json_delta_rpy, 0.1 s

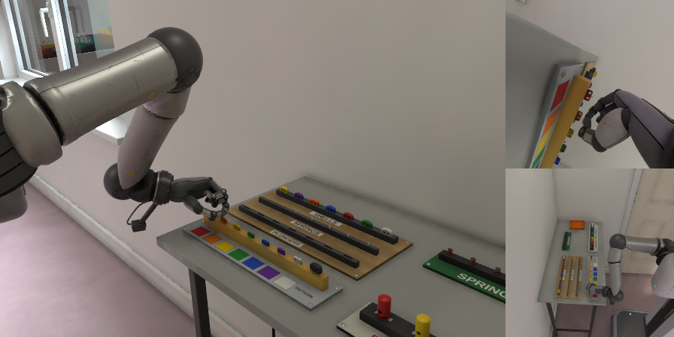R 459 -44 828, 36 -81 -46, 93 36 10, 0, tips 15 34 90, 16 44 92, 6 37 57, -8 35 50. Base. Camera 8 -771 1265, 54 75 -38, 80 -60 -5

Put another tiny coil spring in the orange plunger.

{"arm": {"position": {"x": 0.1, "y": 0.3, "z": -0.3}}}
